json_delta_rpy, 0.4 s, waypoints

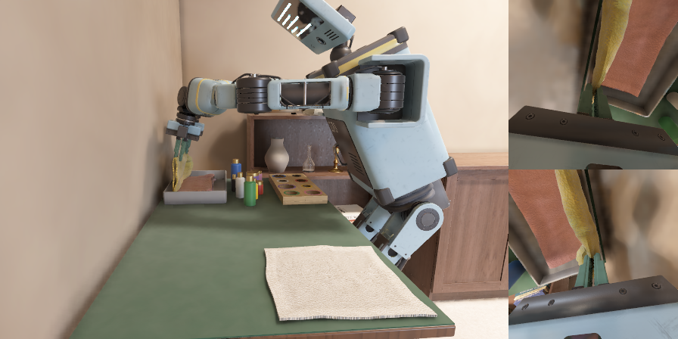R 677 -175 147, 24 2 -97, 97 8 24, 6. L 662 -2 148, 25 2 -97, -97 -9 -25, 6. Base. Camera 390 1104 338, 0 -98 -21, -100 0 0

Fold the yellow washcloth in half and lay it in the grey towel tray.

{"right": {"position": {"x": -25.4, "y": -2.5, "z": -20.6}, "rotation": {"roll": 0.0, "pitch": -0.1, "yaw": 0.0}, "grip": 0.06}, "left": {"position": {"x": -25.6, "y": -2.2, "z": -19.9}, "rotation": {"roll": 0.1, "pitch": 0.1, "yaw": 0.0}, "grip": 0.07}}
